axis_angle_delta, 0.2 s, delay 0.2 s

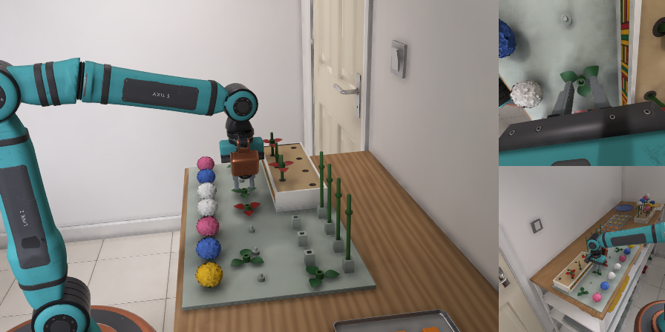R 563 129 48, 0 0 -100, 100 7 0, 30. Camera 572 -1054 595, 1 92 -39, 100 -3 -7

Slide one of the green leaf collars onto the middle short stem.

position: -0.1 0.0 -0.9
